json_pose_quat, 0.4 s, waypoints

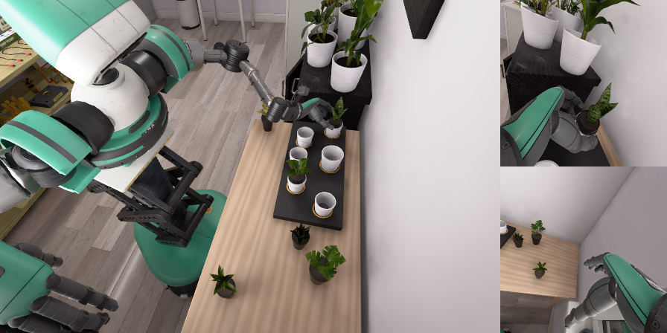R 372 -380 363, 2 14 -99, 99 -15 0, 96, tips 15 -12 123, 21 106 124, 4 106 125, -13 107 122, -28 104 102. L 595 369 93, 85 7 -52, 8 -100 0, 40, tips 15 -9 124, 15 -85 126, 6 -44 70, -10 -41 61, -22 -39 56. Camera 645 -356 723, -30 54 -79, 91 40 -7
{"right": {"position": [0.372, -0.380, 0.363], "rotation": [0.047, -0.756, -0.651, -0.054], "gripper": 0.096, "thumb": [0.015, -0.012, 0.123], "index": [0.021, 0.106, 0.124], "middle": [0.004, 0.106, 0.125], "ring": [-0.013, 0.107, 0.122], "little": [-0.028, 0.104, 0.102]}, "left": {"position": [0.595, 0.369, 0.093], "rotation": [0.018, -0.872, -0.036, -0.487], "gripper": 0.040, "thumb": [0.015, -0.009, 0.124], "index": [0.015, -0.085, 0.126], "middle": [0.006, -0.044, 0.070], "ring": [-0.010, -0.041, 0.061], "little": [-0.022, -0.039, 0.056]}}

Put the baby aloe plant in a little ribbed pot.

{"left": {"position": [0.550, 0.343, 0.105], "rotation": [0.008, -0.865, -0.019, -0.501], "gripper": 0.042, "thumb": [0.015, -0.008, 0.124], "middle": [0.006, -0.044, 0.074], "ring": [-0.010, -0.040, 0.065], "little": [-0.022, -0.039, 0.058]}}
